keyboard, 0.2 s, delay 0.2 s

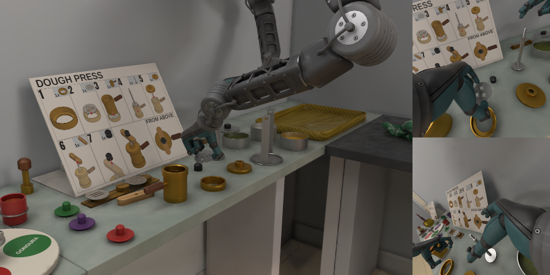R 62 275 1386, -35 44 -83, -92 0 39, 96, tips 15 -12 123, 23 106 124, 6 106 125, -10 40 66. L 0 385 1144, 21 94 26, 79 -1 -61, 32, tips 16 -14 109, 16 -79 110, 6 -44 65, -10 -43 57. Base. Camera 1215, 0 28 96, 100 -1 0

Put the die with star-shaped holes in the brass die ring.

L> d7 f8 s13 i5 q9 l2 x15
